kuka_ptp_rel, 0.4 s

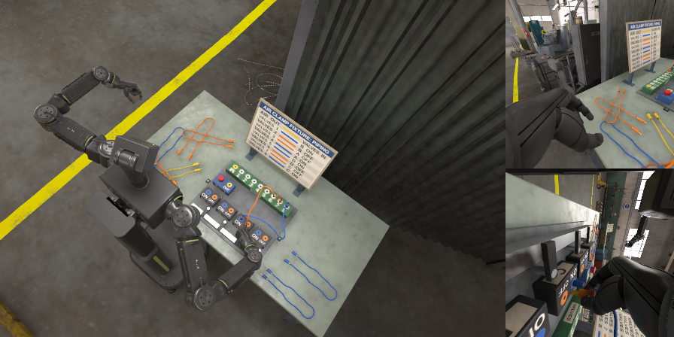R joints 109 135 -134 114 135 -60 -160, 259 -391 92, 77 18 -61, -17 98 8, 1, tips 10 30 104, 13 50 105, 5 37 53, -8 36 47, -18 35 43. L joints 74 106 -74 104 138 -63 -16, 373 419 282, -15 -55 -82, -97 26 0, 14, tips 13 -20 105, 13 -58 106, 6 -36 62, -8 -34 55, -18 -33 50. Torso joints 812. Base. Camera -124 -540 1652, 38 19 -90, 62 -78 10

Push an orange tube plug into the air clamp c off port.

R: PTP_REL {A1 2.59, A2 -2.79, A3 -2.63, A4 -0.43, A5 -0.32, A6 2.59, A7 1.51}
R: GRIP(0.2)
R: SET_thumb({thumb_x 1.0, thumb_y -0.3, thumb_z -0.3})
